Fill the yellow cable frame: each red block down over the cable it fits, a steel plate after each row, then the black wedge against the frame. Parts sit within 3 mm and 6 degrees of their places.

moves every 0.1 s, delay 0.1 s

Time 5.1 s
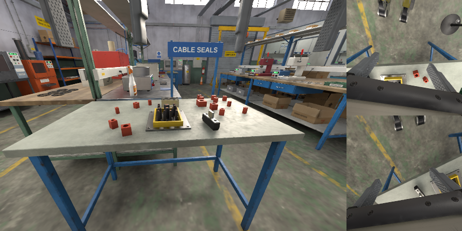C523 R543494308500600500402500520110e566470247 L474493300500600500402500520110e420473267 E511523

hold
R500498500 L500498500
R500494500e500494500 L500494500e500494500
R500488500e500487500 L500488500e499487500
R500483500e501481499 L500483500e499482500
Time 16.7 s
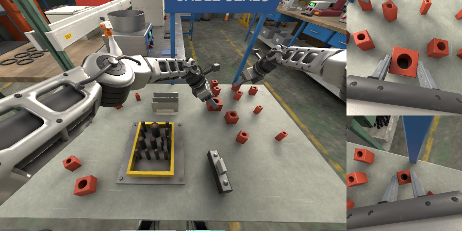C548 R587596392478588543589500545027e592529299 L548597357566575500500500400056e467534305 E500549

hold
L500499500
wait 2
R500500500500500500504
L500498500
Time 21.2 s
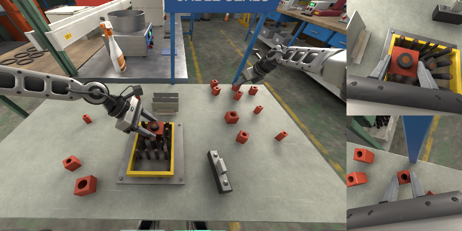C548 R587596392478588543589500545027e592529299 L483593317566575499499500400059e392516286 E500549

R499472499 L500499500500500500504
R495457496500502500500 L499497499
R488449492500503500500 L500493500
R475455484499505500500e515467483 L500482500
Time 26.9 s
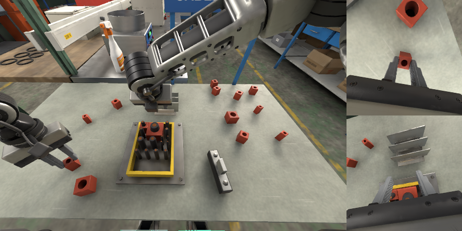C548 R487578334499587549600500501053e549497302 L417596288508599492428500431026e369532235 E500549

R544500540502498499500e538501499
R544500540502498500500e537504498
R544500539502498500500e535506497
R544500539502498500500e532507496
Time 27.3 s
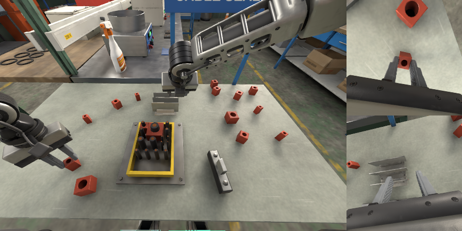C548 R506579352498586552600500504053e566499302 L417596288509599492428500431026e369532235 E500549

R544500540502498500500e529509496
R544500540502498500500e526511496
R544500539e522512496
R544500539502498500500e519513497
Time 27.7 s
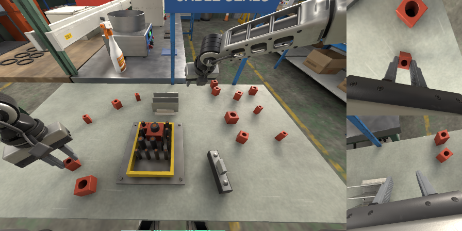C548 R526579370496584554600500507053e579503300 L417596288509599492428500431026e369532235 E500549

R543500540502498500500
R544501540502498500500
R543504539502498500500
R539511536502498500500
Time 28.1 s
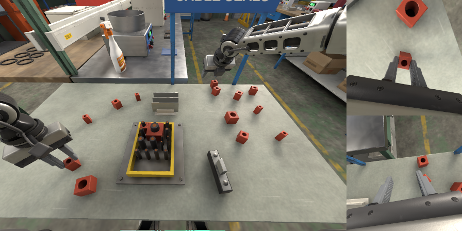C548 R546579387495583555600500510053e586510299 L417596288509599492428500431026e369532235 E500549

R533518530502498500500
R520521518502498500500
R508518508502498500500
R501509502
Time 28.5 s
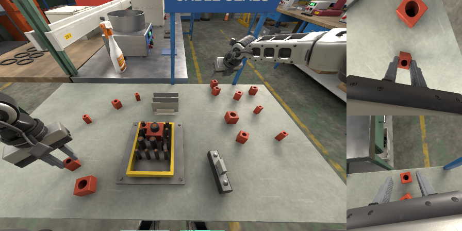C548 R558588398492582557599500513053e586522302 L417596288509599492428500431026e369532235 E500549

hold
R500500500
hold
R499502500
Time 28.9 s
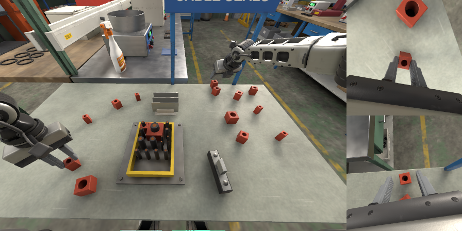C548 R558588398492581558599500513053e586522302 L417596288509599492428500431026e369532235 E500549

R499508500
R499514500
R499516500
R500514500
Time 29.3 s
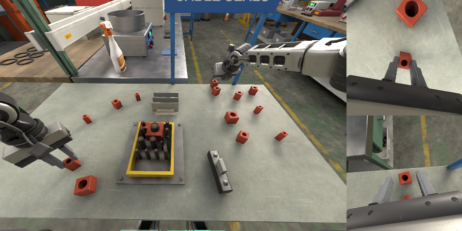C548 R557592398492581558599500513053e586524302 L417596288509599492428500431026e369532235 E500549

R500510500
R500505500
hold
R500501500
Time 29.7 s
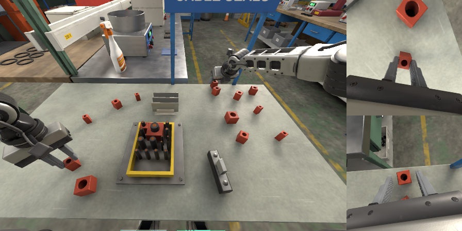C548 R558596398492581558599500513053e585527303 L417596288509599492428500431026e369532235 E500549

R500501500500500500466
hold
hold
hold
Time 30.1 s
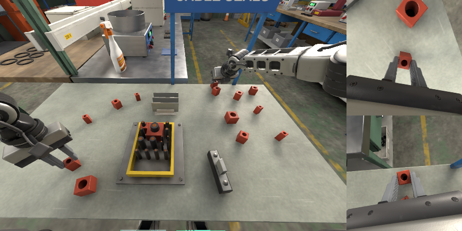C548 R558596398492581558599500513027e585527303 L417596288509599492428500431026e369532235 E500549

hold
hold
R500486500
R499471499
R495455494
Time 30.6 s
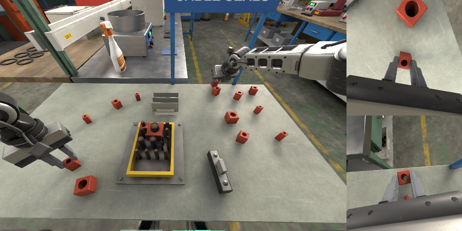C548 R557592398492581558599500513026e585526302 L417596287509599492428500431026e369532235 E500549

R490448487500501500500e507463492
R479455475500502500500e507460488
R469470462499503500500
R464485455e506476489
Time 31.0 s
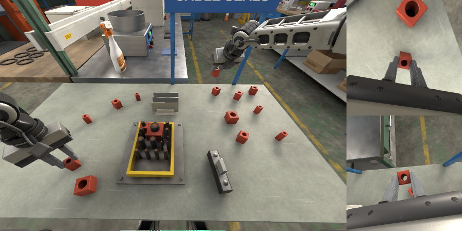C548 R549571387494581558599500510026e589507297 L417596288509599492428500431026e369532235 E500549

R461495452499502500500e504487493
R460500451500502500500e499491497
R460501452500502500500e492488499
R459501452500502500500e486486502
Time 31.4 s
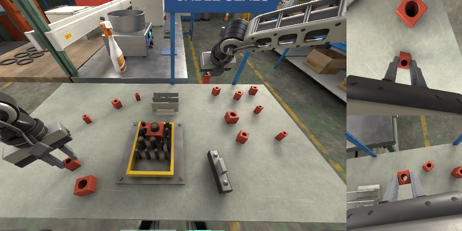C548 R531570366496581558600500507026e589501295 L417596288508599492428500431026e369532235 E500549

R460501451499503500500e481487504
R460500451e476487505
R460500452500502500500
R460501452500503500500
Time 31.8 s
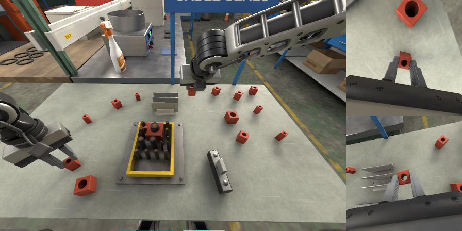C548 R516570347498581558600500504026e582497296 L417596288508599492428500431026e369532235 E500549

R460502452
R462504454499502500500e458493506
R467508459499502500500e457496504
R477511472500502501500
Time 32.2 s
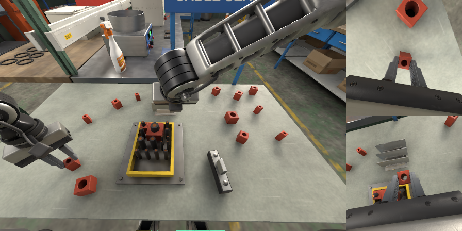C548 R499571327500581558600499501026e565494299 L417596288508599492428500431026e369532235 E500549

R488512485500502501500
R495507494
hold
hold
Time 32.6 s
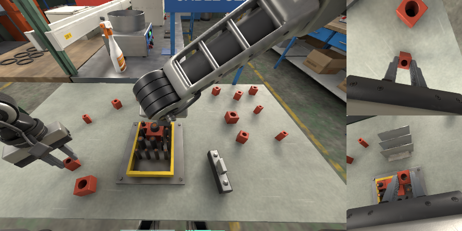C548 R494575320501581558600500499026e555495301 L417596288509599492428500431026e369532235 E500549

hold
R500506500
R500511500
R500512500
R500512500
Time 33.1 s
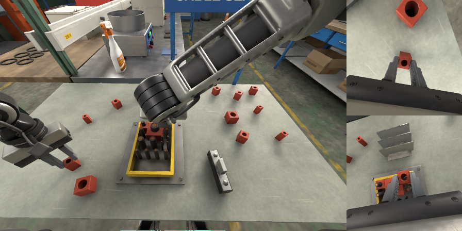C548 R494577320501581558600500499026e555496301 L417596288509599492428500431026e369532235 E500549

R500514500
R500516500
R500518500
R500518500
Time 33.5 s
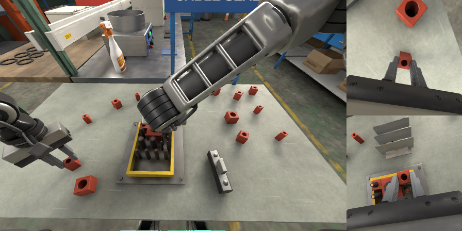C548 R494584321501581558600500499026e553500303 L417596288509599492428500431026e369532235 E500549

R500515500
R500510500e495503501
Re496500500
R500501500
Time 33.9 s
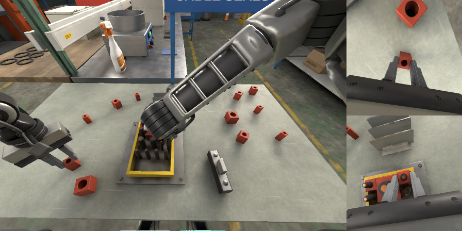C548 R494590320501581558600500499027e551504304 L417596288509599492428500431026e369532235 E500549

hold
hold
R500499500500500500510 L500486500
R500499500500500500505 L501471500500499500500
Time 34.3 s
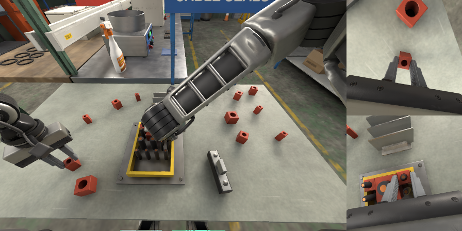C548 R494591320501581558600500499028e550504305 L417597288509599492428500431026e369532235 E500549

R500497500 L507456503500493500500
R500493500 L516448508499487500500
R502484501 L531456515499484500500
R506477504 L546470522500482500500
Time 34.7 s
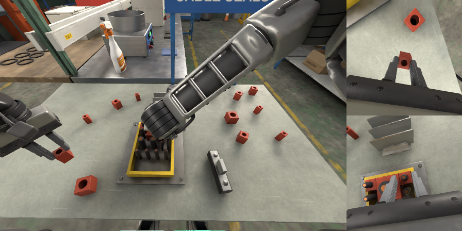C548 R494589321501581558600500499033e551503304 L421579289509599493435500424026e369529238 E500549

R523479514497503500500 L554485526500481500500
R541486525495507500520e545489492 L557495527500481500500e525466561
R550493530493510500500 L559500528500481499500e533468559
R551497531492511501500 L559501528500481499500
